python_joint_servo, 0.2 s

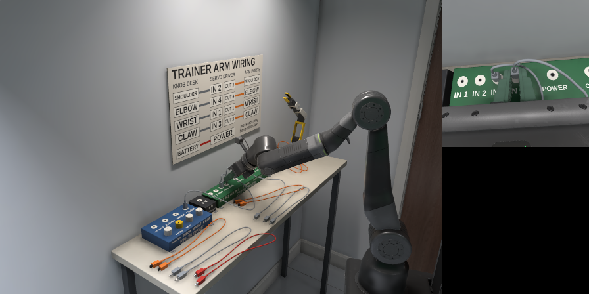R joints -1 21 96 -36 23 47, 637 -98 889, 68 -22 -70, -31 -95 0, 11. Torso joints 220. Base. Camera 247 1079 1463, 32 -89 -34, -94 -33 -1
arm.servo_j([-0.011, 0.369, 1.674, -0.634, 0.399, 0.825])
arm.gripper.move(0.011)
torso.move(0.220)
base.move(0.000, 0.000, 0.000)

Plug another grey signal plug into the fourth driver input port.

arm.servo_j([-0.007, 0.381, 1.696, -0.679, 0.370, 0.871])
arm.gripper.move(0.000)
